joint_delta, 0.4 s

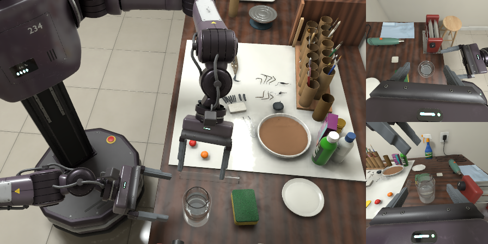R joints 55 36 -79 101 -5 -20 -116, 587 76 136, 64 71 -31, 74 -67 0, 102. L joints 87 52 -74 91 -64 7 -102, 624 162 228, 40 -51 -77, -79 -62 0, 88. Torso joints 639. Camera 890 -97 915, -47 37 -80, 63 78 -1

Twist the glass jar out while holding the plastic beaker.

R502502506507492496504500 L503498506499492501502500 T458
